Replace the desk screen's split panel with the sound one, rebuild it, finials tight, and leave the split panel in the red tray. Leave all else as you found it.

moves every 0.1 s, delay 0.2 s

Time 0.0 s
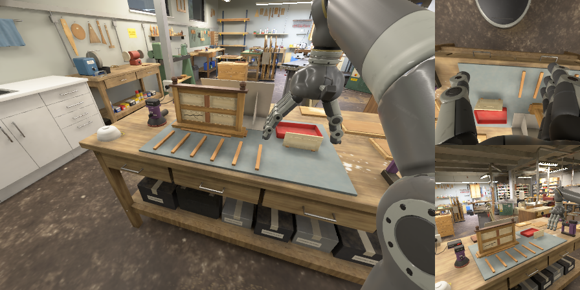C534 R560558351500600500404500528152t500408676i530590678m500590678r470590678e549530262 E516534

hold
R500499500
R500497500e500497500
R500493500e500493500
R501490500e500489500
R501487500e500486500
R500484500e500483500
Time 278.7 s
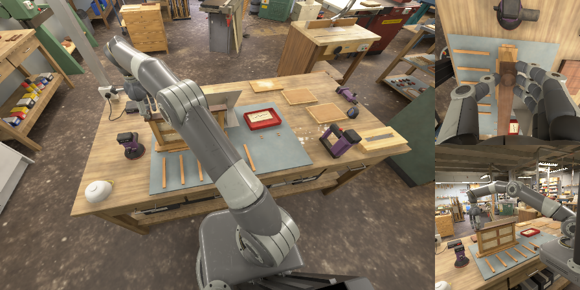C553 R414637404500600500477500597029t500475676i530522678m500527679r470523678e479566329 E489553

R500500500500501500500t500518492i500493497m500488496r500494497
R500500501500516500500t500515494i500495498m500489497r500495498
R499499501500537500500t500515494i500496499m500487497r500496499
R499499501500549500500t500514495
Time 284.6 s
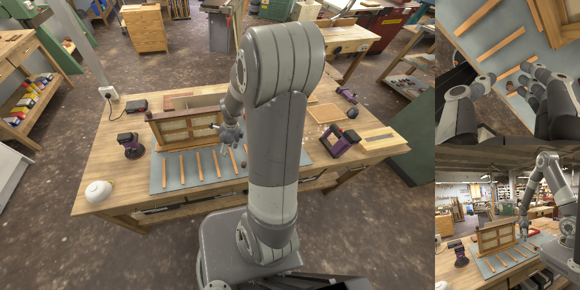C553 R517676373499600500534500594045t500465676i530533678m500533678r470534678e523531309 E489553

R535520489500475500500
R525514492500482500500
R515508495500489500500
hold
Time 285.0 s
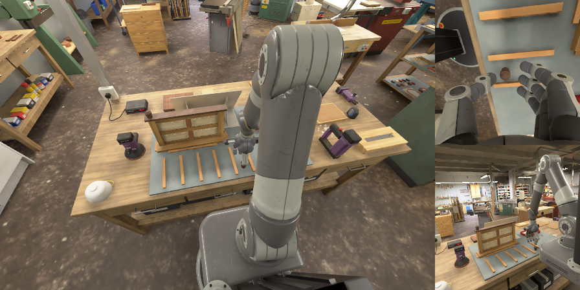C553 R535686368500600500490500599045t500465676i530533678m500533678r470534678e532534314 E489553

R501501500500499499500
hold
hold
R501506500
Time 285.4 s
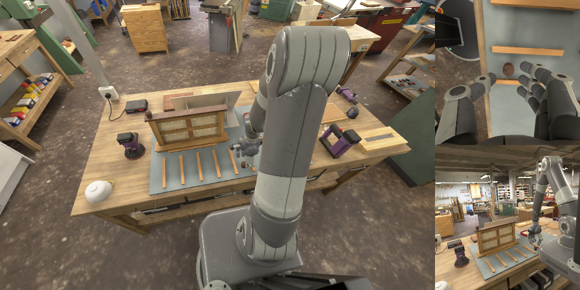C553 R539688366500600500479500598045t500465676i530533678m500533678r470534678e535534316 E489553

R501513500
R500520500
R500524500
R500521500
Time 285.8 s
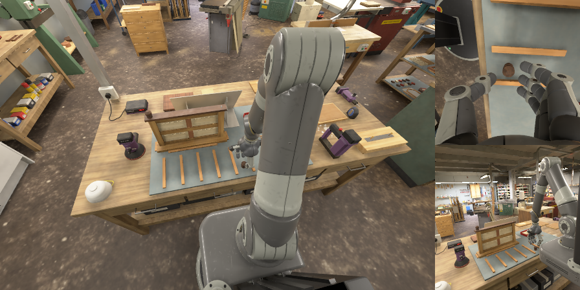C553 R539691367500600500480500598045t500465676i530533678m500533678r470534678e535536318 E489553

R500515500
R500508500
hold
hold
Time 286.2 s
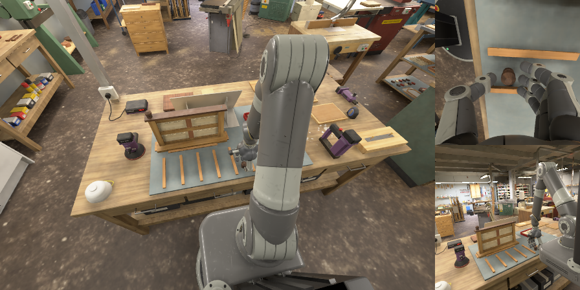C553 R539700366500600499480501598045t500465676i530533678m500533678r470534678e535541326 E489553

Rt500504500i500496500m500495500r500496500
Rt500512500i500489500m500488500r500488500
Ri500489500m500488500r500488500
Rt500502500i500499500m500499500r500499500
Rt500506498i500498499m500497499r500498499
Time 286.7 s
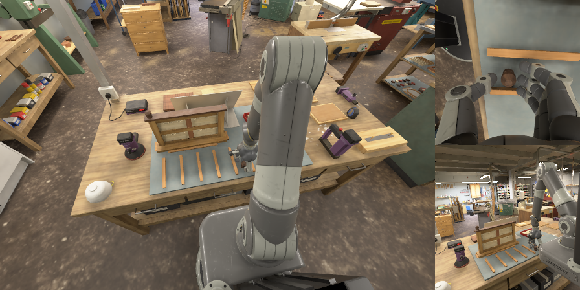C553 R539700367500600500480500598038t500468676i530530678m500529678r470530678e535541326 E489553

Rt500510496i500496498m500493497r500496498
Rt500516495i500492498m500490497r500491498
Rt500513496m500490497r500493498
Rm500488497
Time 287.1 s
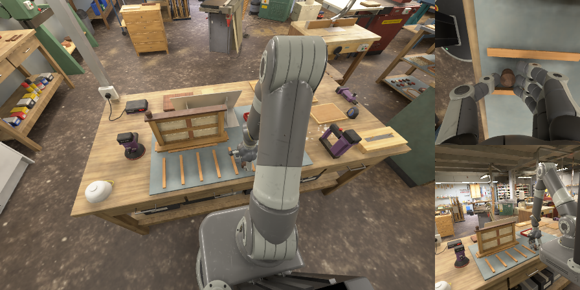C553 R539700367500600500480500598027t500475675i530523677m500526678r470523677e535541326 E489553

Rt500510497i500497500m500485496r500497499
Rm500484496
R500499500i500498500
R500493500t500510497r500498500
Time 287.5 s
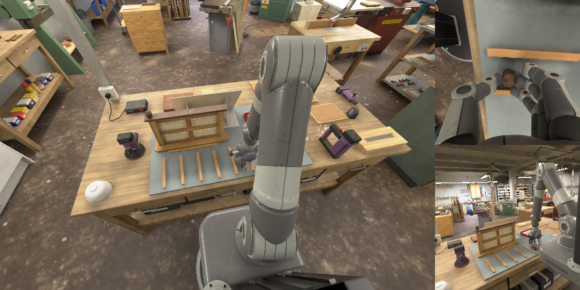C553 R539700367500600500480500598026t500478674i530517676m500528679r470517676e535541326 E489553

R500483500500499500500
R497470501500493500500
R493459502500485500500
R490451504500477500500t500508497m500483495
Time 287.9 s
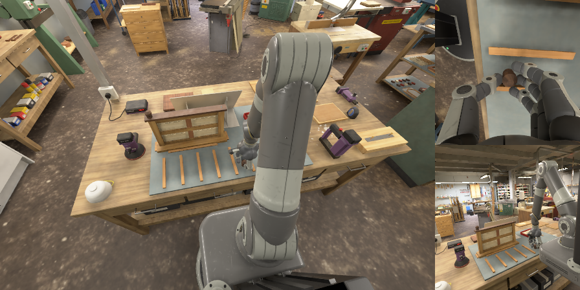C553 R538693367500600500475500597026t500479675i530516676m500528679r470515676e535537320 E489553

R488448505500472500500t500508498m500484496r500501501
R487447506499470500500t500507498
R487447506499469500500i500501500
R486447506499469500500t500507498m500487496r500501500
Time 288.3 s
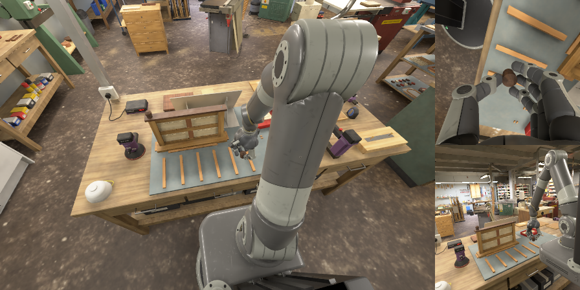C553 R533671369500600501440500580026t500478675i530516676m500527679r470515676e535528302 E489553

R486447506499469500500t500506498r500501500
R487446507499469500500t500505499i500501501m500488497
R486448508499469500500i500501501
R484452515500467500500m500487496r500501500
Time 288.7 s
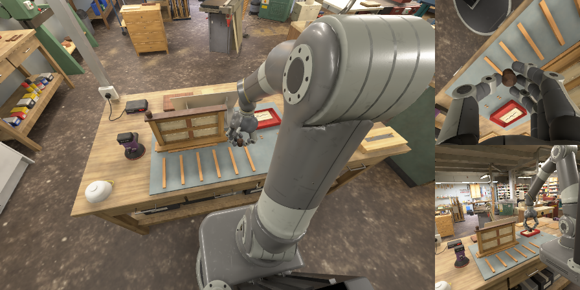C553 R528647371500600500410500544026t500477675i530517676m500527679r470516676e534524288 E489553

R482459524500465500500i500501500
R481472536499465500500t500505498m500489497r500501500
R481486546499466500500i500501500m500490497
R481495552499467500500r500501500
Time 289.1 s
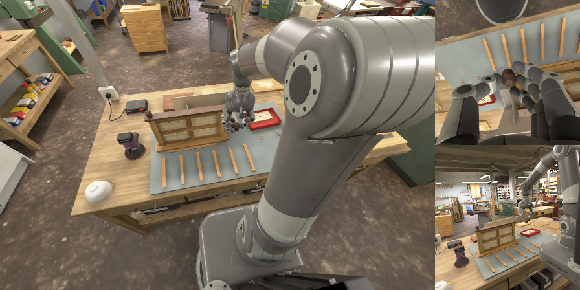C553 R520629381500600501400500494027t500476676i530518677m500526679r470517676e533524290 E489553

R480499553500468500500m500488496
R480501552500469501500t500507498
R481501551501470501500t500508497i500499500m500487496r500499500
R483501549501472500500t500509497
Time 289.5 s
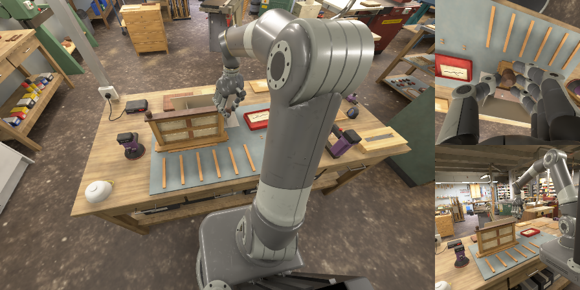C553 R512628404500600499415500448027t500476676i530519677m500526679r470518676e533532312 E489553

R485500543501475500500
R489500531501482500500i500499500r500499500
R493500519501489500500
R497499508501495501500
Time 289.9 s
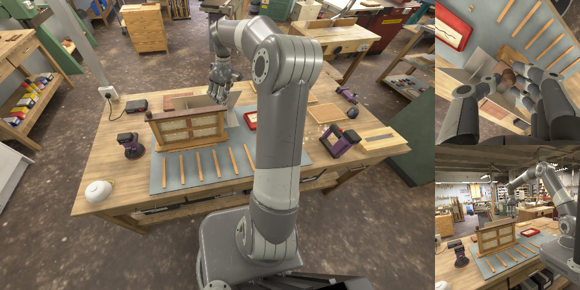C553 R505628422500600499439499420026t500476676i530518677m500526679r470517676e532543328 E489553

R499500502
R500500500501500500500t500508498
Rt500507498r500501500
R500500500i500501500
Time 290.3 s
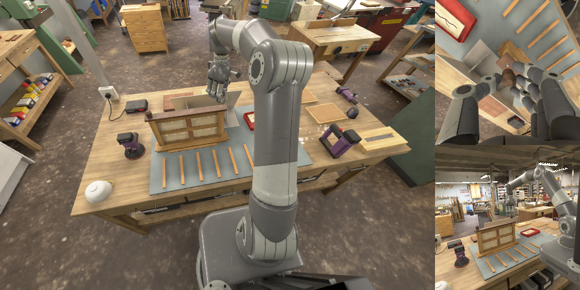C553 R504628424500600500443500418026t500476676i530517677m500526679r470517676e531545331 E489553

R502503500500496500500m500488497
R503508499500492500500
R504513498500488500500
R504515497500486500500
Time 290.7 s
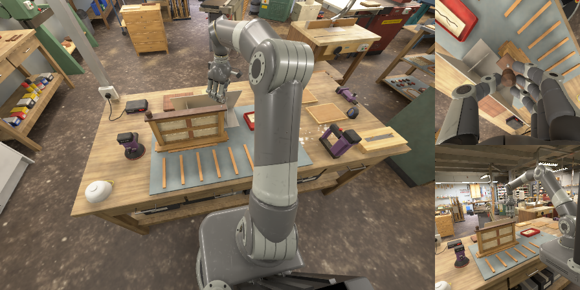C553 R505630424500600500448500414027t500476676i530518677m500526679r470517676e532544330 E489553

R503513498500490500500m500488496
R501510499500496500500
R500507500
R500506500
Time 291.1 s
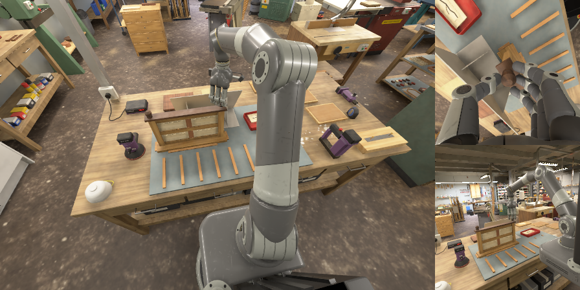C553 R506635423500600500461500408026t500476676i530518677m500526679r470517676e533545331 E489553

hold
hold
R500501500500521500500i500499500
R501501500500542500500
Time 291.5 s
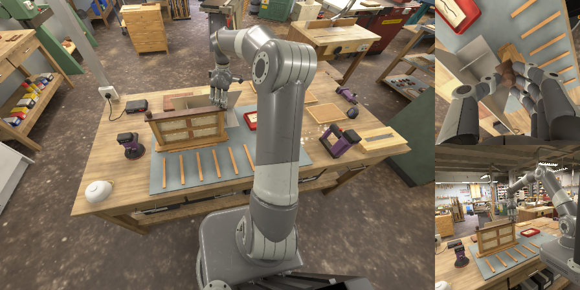C553 R506637423500600500461500408026t500476676i530518677m500526679r470517676e534545331 E489553

R500501500500550500500
R500501500500551500500
R500501500500551500500
R500501499500551500500
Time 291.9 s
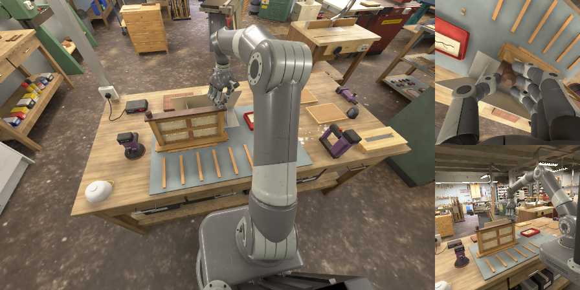C553 R506637423500600500416500446026t500476676i530517677m500526679r470517676e531545331 E489553

R500501499500550500500
R500501499500550500500
R500501499500551500500
R499501499500551500500
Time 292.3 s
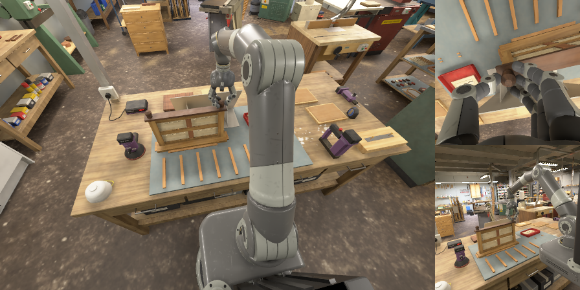C553 R506637423500600500404500529026t500476676i530517677m500526678r470517676e526544329 E489553

R499501500500550499500
R499501500500551500500
R499501500500552500500
R499501500500552500500
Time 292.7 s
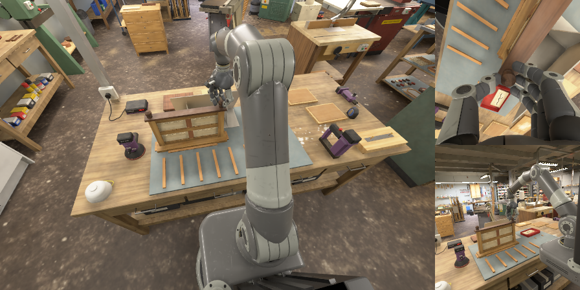C553 R506637423500600500452500588026t500475676i530517677m500525678r470517676e521543328 E489553

R499501500500553500500
R499501500500553500500
R499501501500553500500
R499501501500553500500
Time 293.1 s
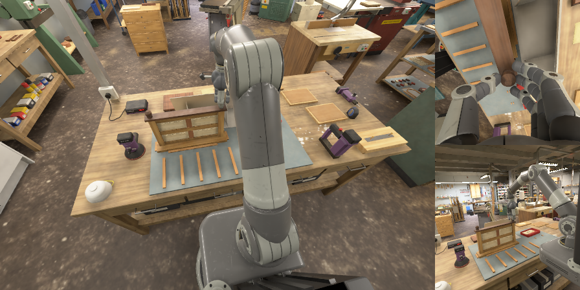C553 R506637422500600500530500595026t500476676i530517677m500525678r470517676e516544327 E489553

R499501501500553500500
R499501501500553500500
R499501501500553500500
R500501502500553500500
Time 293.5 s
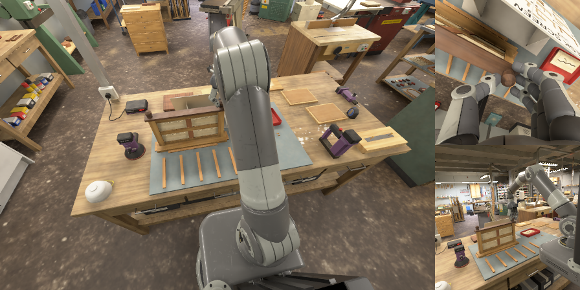C553 R506637423500600500590500544026t500476676i530517677m500525678r470517676e511545327 E489553

R500501502500553500500
R500501502500553500500
R500501502500553500500
R501501501500554500500
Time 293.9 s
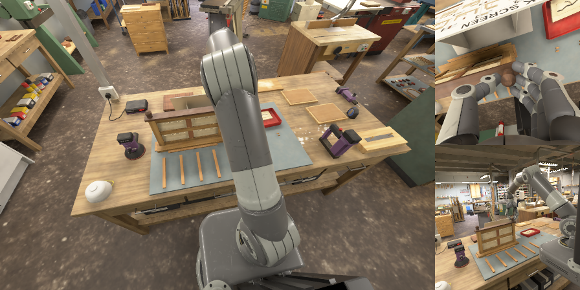C553 R506637423500600500594500465026t500476676i530517677m500526678r470517676e505547327 E489553

R501501501500555500500
R501501501500555500500
R501501501500550500500
R501501501500530500500
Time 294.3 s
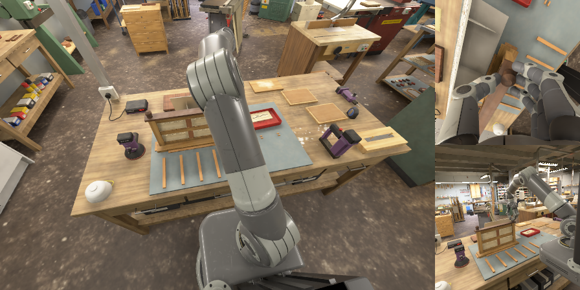C553 R506637423500600500538500407026t500476676i530517677m500526678r470517676e498550327 E489553

hold
hold
Rm500489497
Rt500504499m500495499
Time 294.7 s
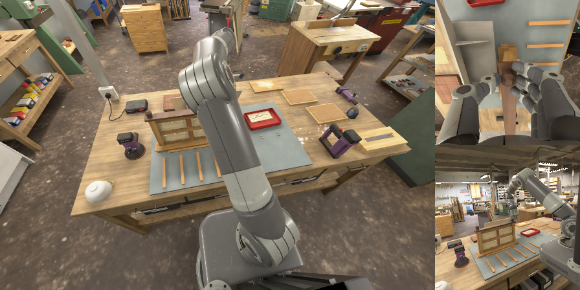C553 R506637423500600500512500401026t500476676i530517677m500526678r470517676e496551327 E489553

Rt500499500m500500501
Rt500498500i500502500m500501500r500502500
Rt500497500i500504500m500502500r500503500
Rt500496500i500505500m500503499r500505500
Rt500494500i500509501m500506499r500509501
Ri500509501m500505499r500509501
Rt500496500m500501500r500507501
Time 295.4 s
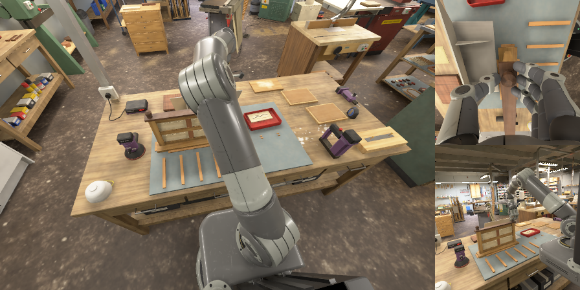C553 R506637423500600500512500401033t500472676i530521677m500529679r470521676e496551327 E489553

Ri500504501m500498500r500504501
hold
R500499500500486500500
R500499499500463500500i500501500r500501500
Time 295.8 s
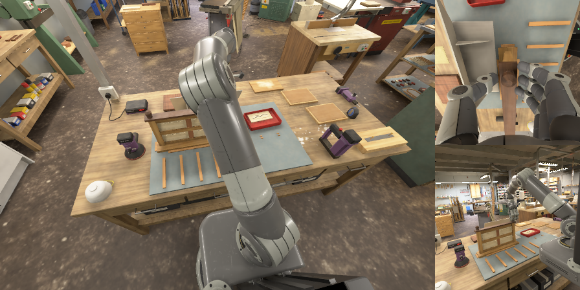C553 R506637423500600500512500401040t500468676i530529678m500532678r470529678e496551327 E489553

R500500499500449500500
R500500499500445500500
R499500500500445500500
R499500500500444500500
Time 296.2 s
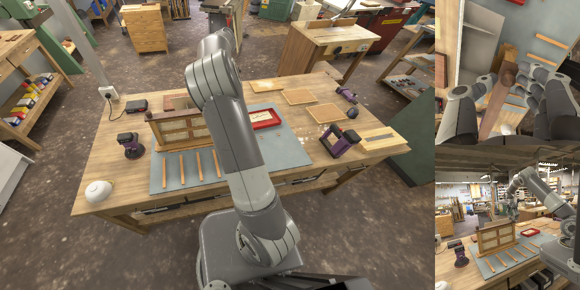C553 R506637423500600500564500423039t500468676i530530678m500530678r470530678e502548327 E489553

R500499499500445500500
R500499499500447501500
R500500499500447501500
R500500500500447500500
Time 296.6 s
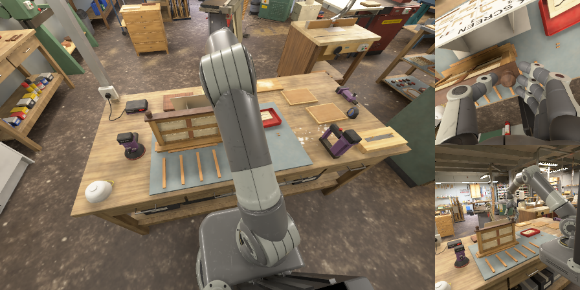C553 R506637423500600500600500497039t500468676i530530678m500530678r470530678e508546327 E489553

R501500500500447500500
R501499500500448500500
R501499499500448500500
R500500499500447500500
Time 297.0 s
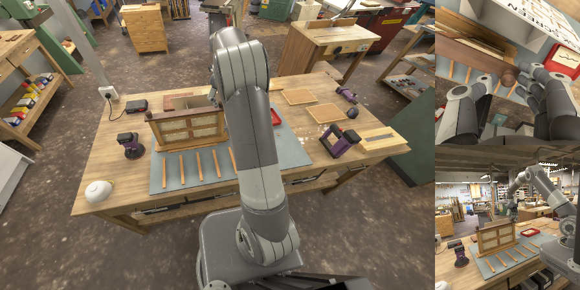C553 R506637423500600500578500563039t500468676i530530678m500530678r470530678e513545327 E489553

R500500500500447500500
R501500500500448500500
R501500500500448500500
R501500500499447500500
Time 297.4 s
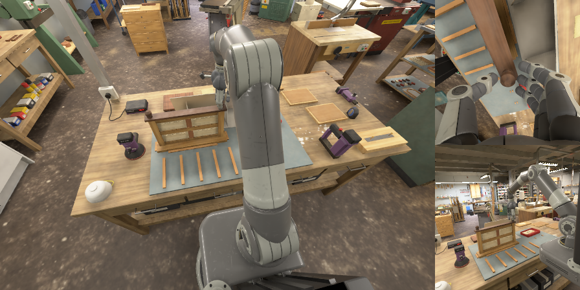C553 R506637423500600500498500600039t500468676i530530678m500530678r470530678e520543328 E489553

R501500500499447500500
R501500500500448500500
R500500500500449500500
R500500500500449500500
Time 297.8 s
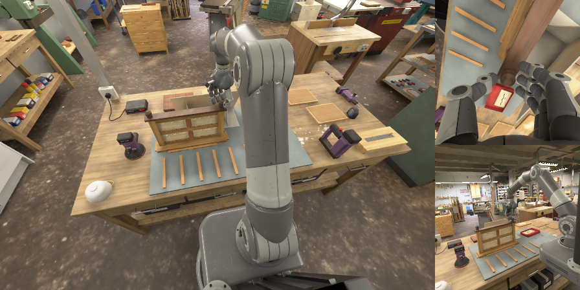C553 R506637423500600500434500575039t500468676i530530678m500530678r470530678e523544329 E489553

R500500501500450500500
R500500501500450500500
R500500501500450500500
R500500501500450500500
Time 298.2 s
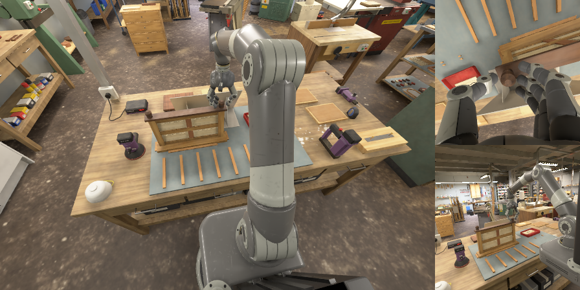C553 R506637423500600500400500507039t500468676i530530678m500530678r470530678e528544329 E489553

R500499500500456500500t500506500i500495500m500495500r500495500
R500499500500475500500
R500500500500492500500i500495500m500495500
Rt500506500i500495500m500499500r500495500
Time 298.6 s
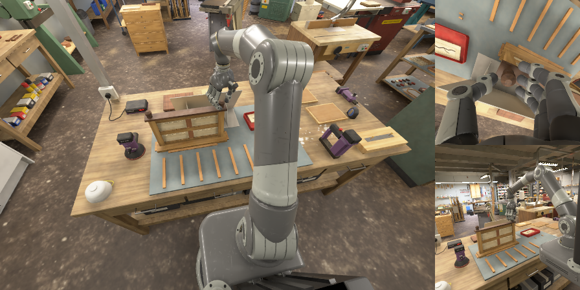C553 R506637423500600500424500435035t500470676i530528678m500528678r470528678e532544330 E489553

Ri500495500r500495500
Rt500501500i500499500m500499500r500501500
Rt500506498i500498499m500495499r500499499
Rt500511495i500496498m500491497r500497498
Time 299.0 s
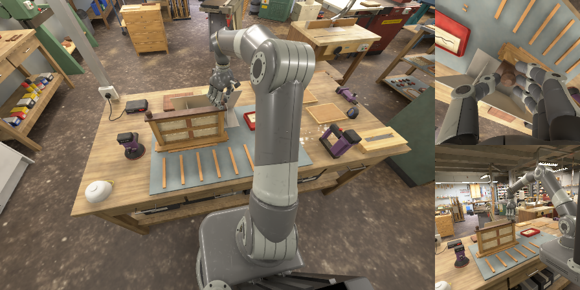C553 R506637423500600500426500433029t500475676i530522678m500528678r470522678e532545331 E489553

R500500500500507500500t500515494i500494498m500490497r500493498
R500500499500527500500t500513495
R500499499500544500500t500513495i500496499m500489497r500496499
R499499499500551500500m500488497
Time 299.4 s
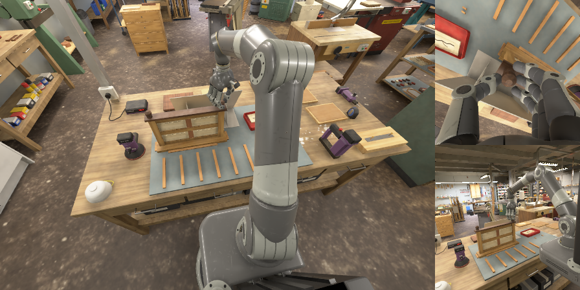C553 R506637423500600500415500448026t500477675i530518676m500527678r470518676e531544330 E489553

R499499499500552500500m500487497r500498500
R498499499500552500500
R498499499500552500500t500513496
R498499500500552500500
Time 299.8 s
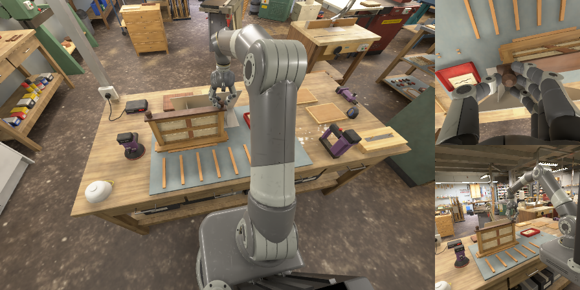C553 R507637423500600500401500513026t500477675i530516676m500527678r470516676e528544330 E489553

R498499500500552500500
R498500500500552500500t500511496m500489497r500501500
R498500500500552500500t500510497i500501501
R498500501500552500500t500509497r500502501
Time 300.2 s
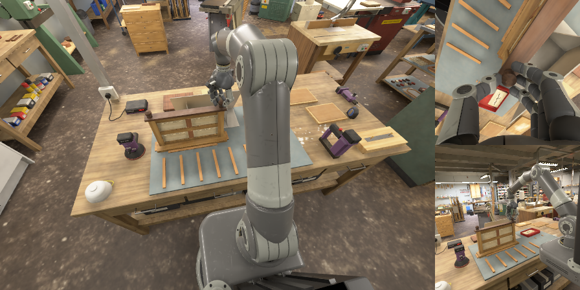C553 R506637423500600500448500586026t500477675i530516676m500527678r470516676e523543328 E489553

R499500501500552500500i500502501m500490498
R499500501500552500500t500508497
R499500501500552500500r500501500
R500500501500552500500t500507497i500501500r500501500
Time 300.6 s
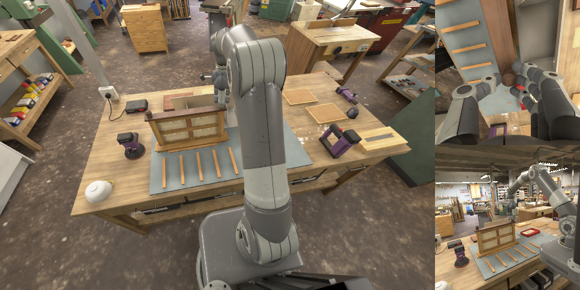C553 R506637423500600500525500597027t500477676i530517677m500527679r470517677e518543327 E489553

R501500501499552500500t500507498m500491498
R501500501499552500500r500501500
R501500502500552500500t500509497
R501500502500553499500
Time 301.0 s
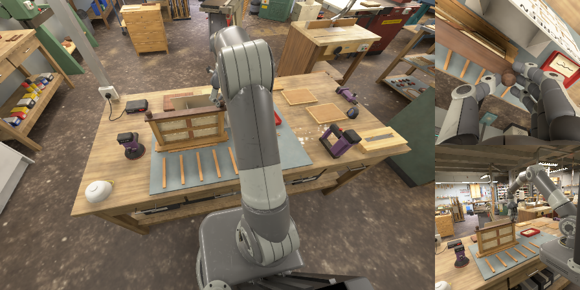C553 R506637423500600500586501551027t500476676i530518677m500526679r470518677e513545327 E489553

R501500502500554499500
R501500502500554500500t500511497i500499500m500491498r500499500
R502500501500554500500m500490497e482506499
R502500501500555500500t500510497
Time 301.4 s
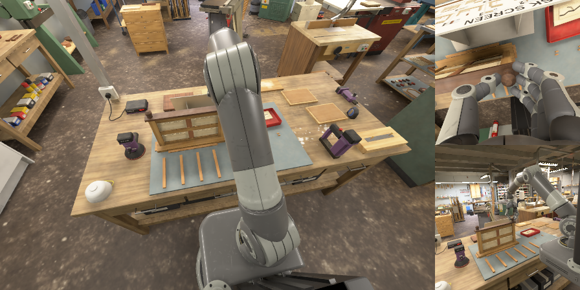C553 R506637423500600500596500472027t500476676i530518677m500527679r470518677e507546327 E489553

R502500501500555499500t500509497
R503500500500555499500t500507497i500501500m500491497r500501500
R502500500500554500500t500507498m500492498
R502500500500554500500t500506498
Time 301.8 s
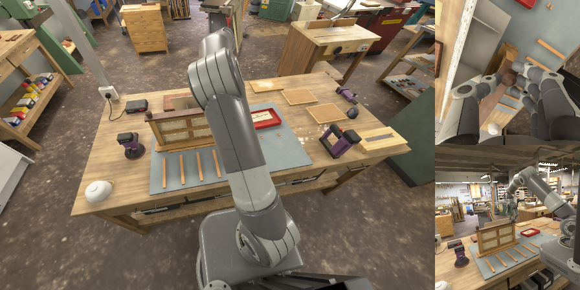C553 R506637423500600500544500410027t500477676i530517677m500527679r470518677e499550327 E489553

R501500499500555500500m500491497
R501500499500546500500t500507497
R501500499500524500500t500508497
R500500500500507500500t500509497r500499500
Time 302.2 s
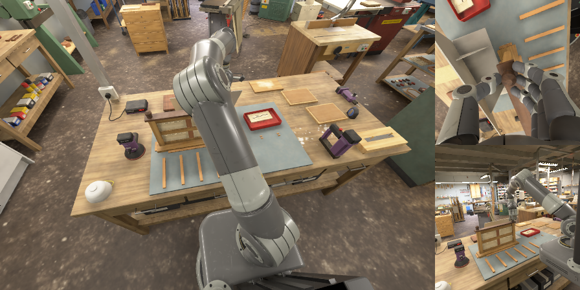C553 R506637423500600500474500403027t500476676i530518677m500527679r470519677e493553326 E489553

Rt500510497i500499500m500490497
R500500499m500489497
Rt500506498m500493498
Rt500501500i500501500m500499500
Rt500498500i500502500m500501500r500502500
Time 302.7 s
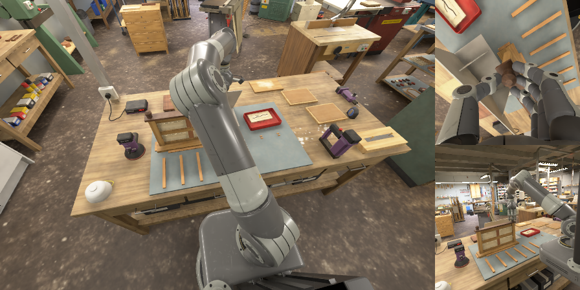C553 R506637423500600500462500408027t500476676i530517677m500527678r470518677e491554327 E489553

Rt500497500i500504500m500503500r500504500
Rt500496500i500505500m500504500r500505500
R500500500t500493500i500508501m500506500r500508501
Ri500508501m500503500r500508501
Ri500507501m500499500r500507501
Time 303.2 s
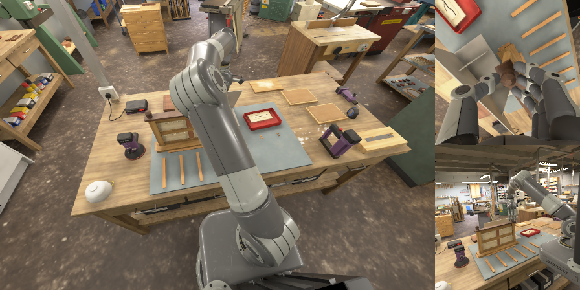C553 R506637423500600500462500408034t500473676i530521677m500530679r470522677e491554327 E489553

hold
hold
R500500500500491500500
R500500500500470500500
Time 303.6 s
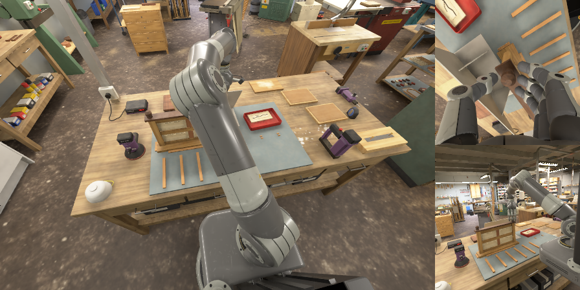C553 R506637423500600500462500407039t500468676i530529678m500531679r470529678e491554327 E489553

R500500500500452500500
R500499500500446500500
R500499500500445500500i500501500
R499499500500445500500
